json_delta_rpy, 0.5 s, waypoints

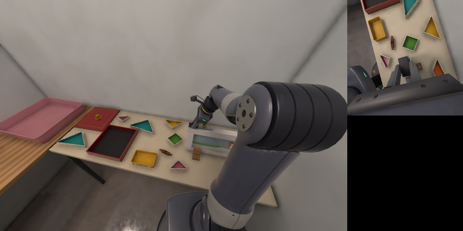R 459 11 260, 11 36 -93, 96 -27 1, 25. Head -3 43. Camera 21 149 743, 73 -4 -68, -5 -100 0

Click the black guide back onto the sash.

{"arm": {"position": {"x": 0.0, "y": 1.4, "z": -2.8}, "rotation": {"roll": -0.4, "pitch": 0.3, "yaw": 0.0}, "grip": 0.00}}
